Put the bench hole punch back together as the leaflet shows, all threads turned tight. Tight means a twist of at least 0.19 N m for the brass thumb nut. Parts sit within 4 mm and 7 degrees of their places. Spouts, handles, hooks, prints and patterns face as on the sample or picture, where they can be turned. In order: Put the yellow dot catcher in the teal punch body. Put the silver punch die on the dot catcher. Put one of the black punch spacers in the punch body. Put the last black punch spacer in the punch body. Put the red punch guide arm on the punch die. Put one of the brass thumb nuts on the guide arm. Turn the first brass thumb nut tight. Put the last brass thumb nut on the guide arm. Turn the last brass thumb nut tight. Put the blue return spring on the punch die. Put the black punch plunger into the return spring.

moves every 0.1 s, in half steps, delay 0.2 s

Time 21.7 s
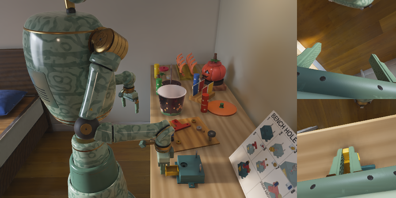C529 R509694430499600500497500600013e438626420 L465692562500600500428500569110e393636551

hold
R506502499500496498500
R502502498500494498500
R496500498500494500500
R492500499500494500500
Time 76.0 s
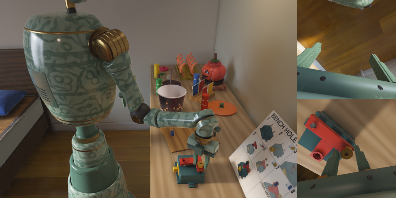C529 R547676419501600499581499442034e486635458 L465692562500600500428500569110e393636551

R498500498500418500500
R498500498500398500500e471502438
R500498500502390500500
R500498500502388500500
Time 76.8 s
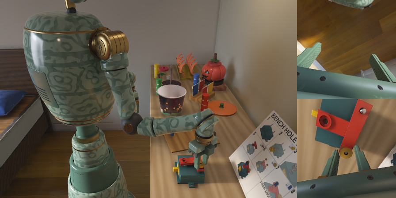C529 R547676419500600499577501564034e478635438 L465692562500600500428500569110e393636551

R500498498502390500500
R500498500502390500500
R500498500500388500500e497480459
R500498500500386500500
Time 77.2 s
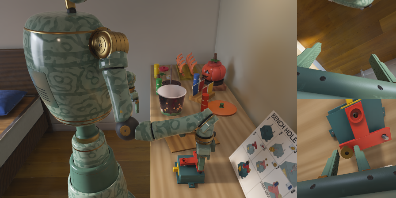C529 R547676419500600499505501600034e475631424 L465692562500600500428500569110e393636551

R500500500500388500500
R500500500502390500500e500480470
R500498500502388500500
R500498502500388500500
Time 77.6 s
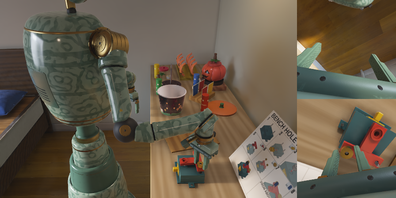C529 R547676419500600499429501571034e475626415 L465692562500600500428500569110e393636551

R500498500500388500500e501482476
R500500500500388500500
R500500500500388500500e502484480
R498500500500386500500
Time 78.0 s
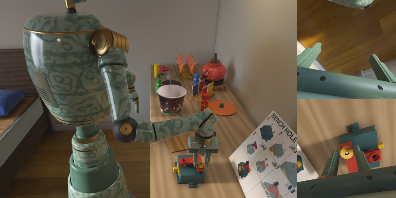C529 R547676420500600499400500496034e475622409 L465692562500600500428500569110e393636551

R498498500502388500500e502484482
R500498500502392500500
R500500500500406500500
R500500500500428500487e501492492
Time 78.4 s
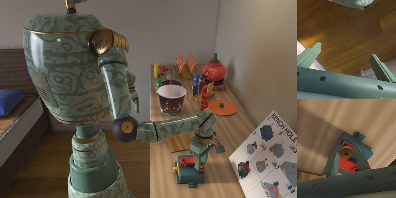C529 R547676420500600499429499430034e476618405 L465692562500600500428500569110e393636551

R500498500500458500500
hold
hold
R500498500500502500493
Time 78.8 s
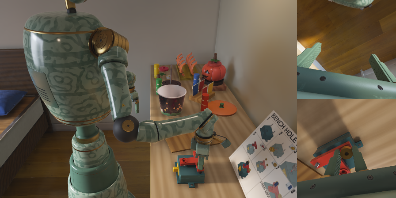C529 R547676420500600499476499403027e477616403 L465692562500600500428500569110e393636551

R500498500500500500504
hold
hold
hold
hold
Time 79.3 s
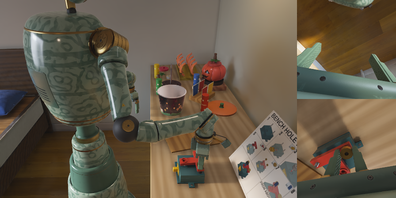C529 R547676420500600499476499403027e477616403 L465692562500600500428500569110e393636551

R500498500500530500500
R500498500500562500500
R500498500500588500500e494514515
R500498500500604498500
R500498500500610498500
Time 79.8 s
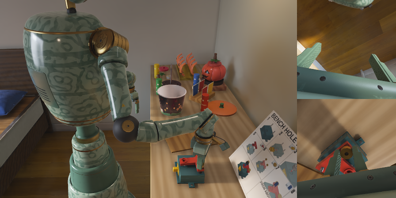C529 R547676420500600499448499414027e476616403 L465692562500600500428500569110e393636551

R500498500500612500500e496520520
R500498500500612500500
R500498500500614498500e495520526
R500498500500612498500
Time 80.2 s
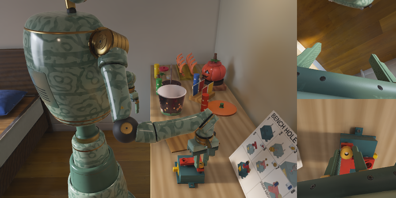C529 R547676420500600499402500480027e475620407 L465692562500600500428500569110e393636551

R500498500500612500500e497520528
R500498500498614500500
R500498500498612500500e498522532
R502498500498612500500
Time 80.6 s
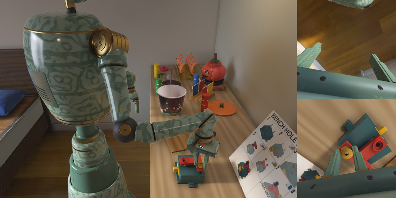C529 R547676420500600500413500550027e475624412 L465692562500600500428500569110e393636551

R502498498498612500500e502522538
R502498498498614500500
R502498498498612500500
R502498498498612500500e506522551
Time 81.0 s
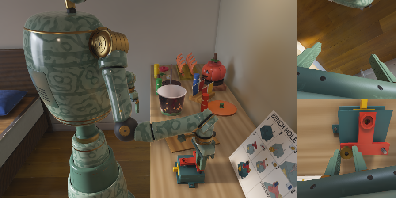C529 R547676420500600500478500598027e474629420 L465692562500600500428500569110e393636551

R502498498498612500500
R502498498498614500500
R502500498498612500500
R500500498498612500500
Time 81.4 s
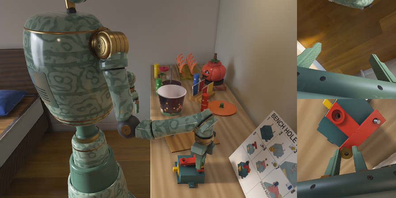C529 R547676420501600500566500575027e476633430 L465692562500600500428500569110e393636551

R500500498500612500500
R500500498500612502500
R500500498500608502500
R500500498500596502500e526498553
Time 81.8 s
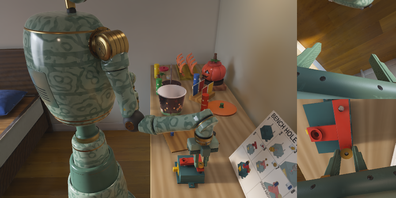C529 R547676419501600499600499502027e479636444 L465692562500600500428500569110e393636551

R500500500500576502500
R500500500500542502500
R500500500500514502500
hold
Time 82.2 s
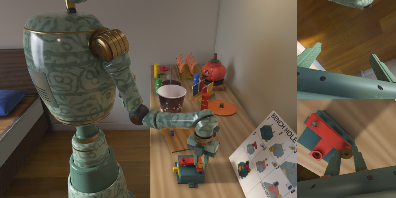C529 R547676419501600499581498441027e485636456 L465692562500600500428500569110e393636551

hold
R500500500500500502510
R500500500500500502507
hold
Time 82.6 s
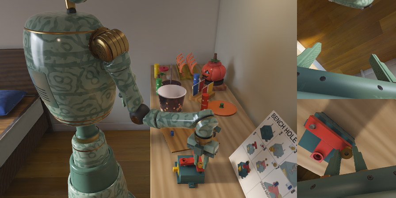C529 R547676419501600499580498439028e485636457 L465692562500600500428500569110e393636551

hold
R498498500500484500500
R498498500500460500500
R500500498500432500500e479504457
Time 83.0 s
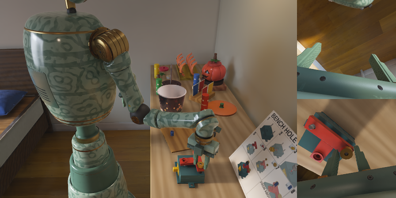C529 R547676419500600499580499440034e486636457 L465692562500600500428500569110e393636551

R500500498500408500500
R498498498502392500500
R498498500502386500500e472496430
R500498498500388500500
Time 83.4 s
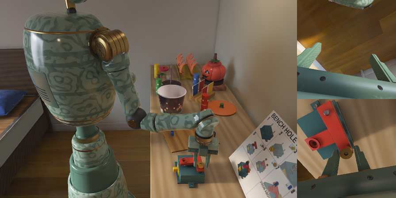C529 R547676419500600498600499493034e482636449 L465692562500600500428500569110e393636551

R500500498500390500500
R500500500502390500500
R500500500502390500500
R500498500502388500500
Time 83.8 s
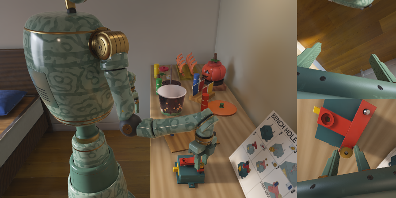C529 R547676419500600498572501569034e477635435 L465692562500600500428500569110e393636551

R498498500502388500500
R500500500500386500500
R500500500500388500500
R500498500500388500500e500480466
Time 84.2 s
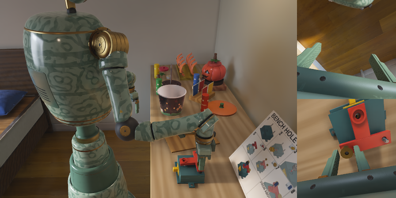C529 R547676419500600499498501600034e475630422 L465692562500600500428500569110e393636551

R500498500502388500500
R500498500502388500500
R498500500500388500500e501480474
R500500500500388500500
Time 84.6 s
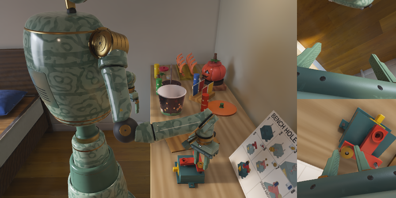C529 R547676420500600499425501566034e475625414 L465692562500600500428500569110e393636551

R500498500500388500500e503482478
R500498500500388500500
R500500500500388500500e502484480
R500500500502386500500
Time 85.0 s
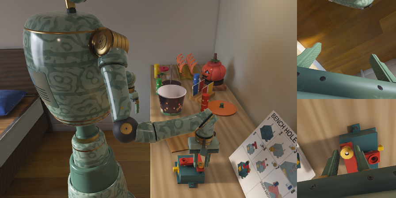C529 R547676420500600499401500489034e475621408 L465692562500600500428500569110e393636551

R498498500502388500500e502484484
R500498502500398500500
R500500500500416500500
R500500500500446500488
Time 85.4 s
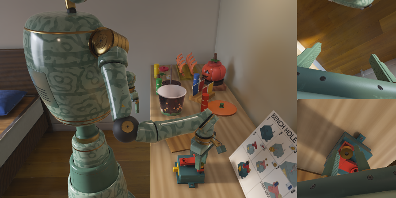C529 R547677420500600499434499425034e476617404 L465692562500600500428500569110e393636551

R498500500500476500500
hold
hold
R500498500500500500495
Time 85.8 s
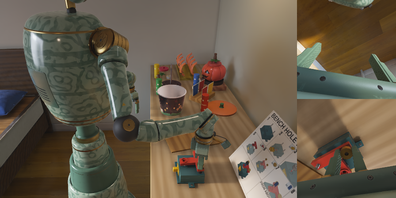C529 R547677420500600499471499404025e477615402 L465692562500600500428500569110e393636551

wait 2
R500498500500526498500e495510507
R500498500500554498500
R500498500500580498500
R500498500500600498500e494516515
R500498500500610498500
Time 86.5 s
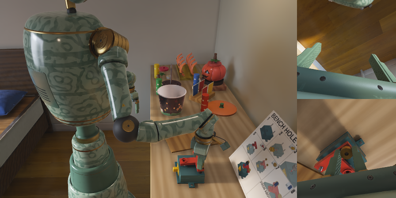C529 R547677420500600499459499409025e477616403 L465692562500600500428500569110e393636551

R500498500500612498500e493520521
R500498500500612498500
R500498500500612498500e495520524
R500498500498612500500
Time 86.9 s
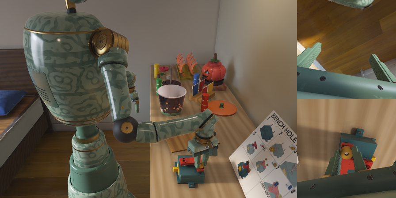C529 R547677420500600499405500469025e476619407 L465692562500600500428500569110e393636551

R500498500498612500500e497522528
R500498500498612500500
R500498500498614500500
R502498500498612500500e500522534
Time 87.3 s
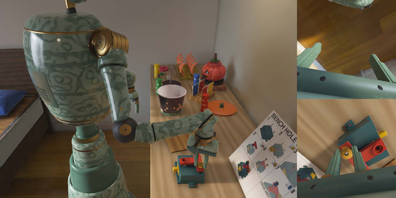C529 R547677420500600500413500549025e475624412 L465692562500600500428500569110e393636551

R502498498498612500500
R502498498498612500500e503522543
R502498498498612500500
R502498498498612500500
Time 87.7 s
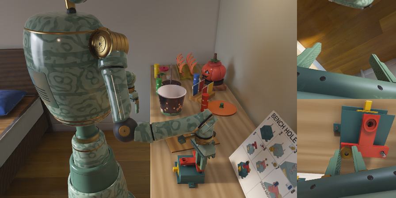C529 R547677420501600500479500598025e474628419 L465692562500600500428500569110e393636551

R502498498500612502500
R502498498500614502500e515520560
R502498498500612500500
R502500498500612500500
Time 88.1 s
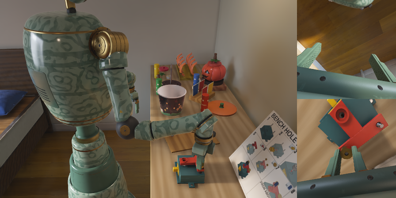C529 R547677420501600500558500582025e475633428 L465692562500600500428500569110e393636551

R500500498500612502500
R500500498500614500500
R500500498500608500500
R500500500500590502500e524498549
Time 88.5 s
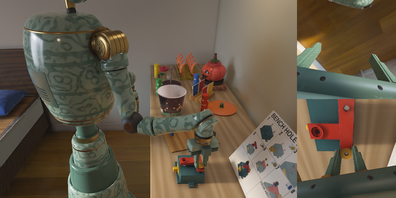C529 R547676419501600499599499512025e479636442 L465692562500600500428500569110e393636551

R500500500500566500500
R500500500500536500500
hold
hold
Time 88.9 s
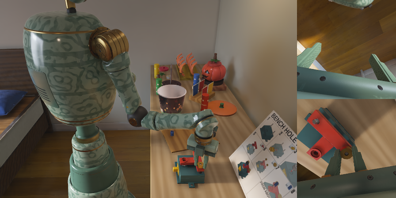C529 R547676419501600499588498452025e483636453 L465692562500600500428500569110e393636551

R500500500500500500510
R500500500500500500509
hold
hold
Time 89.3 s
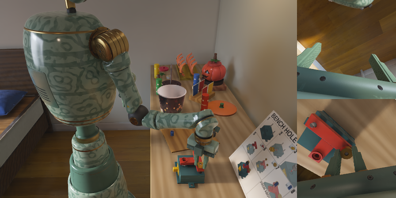C529 R547676419501600499582498443028e484636454 L465692562500600500428500569110e393636551

R500498500500494500500
R500498498500470500500
R498498498500442500500
R498500498500416500500e480502449
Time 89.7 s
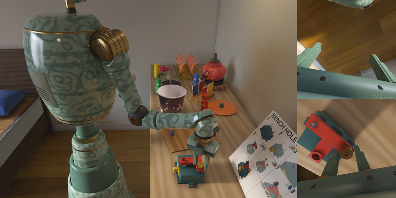C529 R547676419501600499583498445034e484636454 L465692562500600500428500569110e393636551

R500500500500398500500
R498500500500390500500
R500498500502388500500e478488429
R500498500502388500500
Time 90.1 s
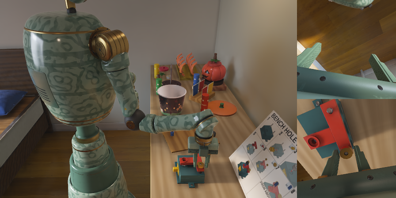C529 R547677419501600498600499499034e480636445 L465692562500600500428500569110e393636551

R498498498500388500500
R498500500500388500500
R500500500500388500500
R500498500502388500500
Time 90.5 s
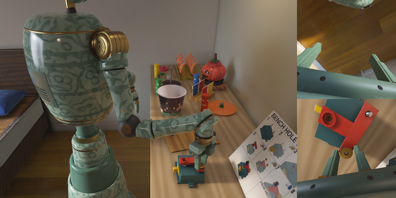C529 R547676419501600499568500573034e476633430 L465692562500600500428500569110e393636551

R500498498502390500500
R500498498500388500500e500480464
R500500500500388500500
R500500502500388500500
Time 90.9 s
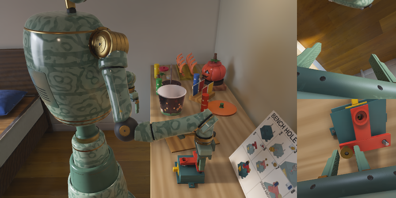C529 R547677419501600499492501600034e474628419 L465692562500600500428500569110e393636551

R500498500500388500500e502480470
R500498500500388500500
R500498500500388500500
R498500500500388500500e503482478
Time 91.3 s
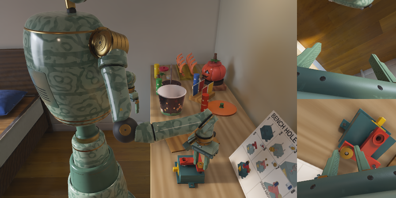C529 R547677420500600499420501561034e475624412 L465692562500600500428500569110e393636551

R500500500502388500500
R500498500500388500500e504484482
R500498500500388500500
R500500500500390500500
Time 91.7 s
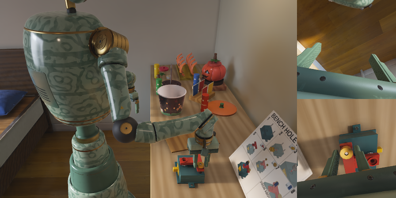C529 R547677420500600499402500482034e475619407 L465692562500600500428500569110e393636551

R500500500500390500500e504486486
R500498500500404500500
R498498502502424500488
R498500500502456500500
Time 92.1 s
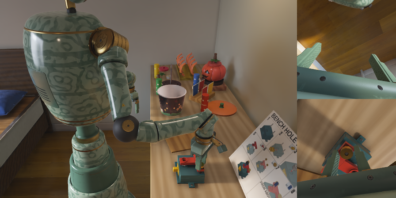C529 R547677420500600499447499415034e477616403 L465692562500600500428500569110e393636551

hold
hold
R500500500502500500493
R500500500500500500504
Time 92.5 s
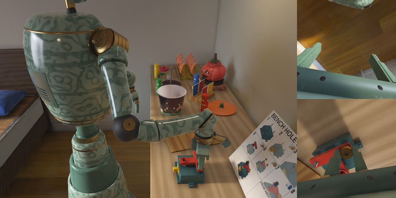C529 R547677420500600499480499402027e477614401 L465692562500600500428500569110e393636551

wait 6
R500502500
hold
hold
R500502500502530500500e495510507
R500502500500564500500
R500502500500588500500e494516515
R500502500500604500500
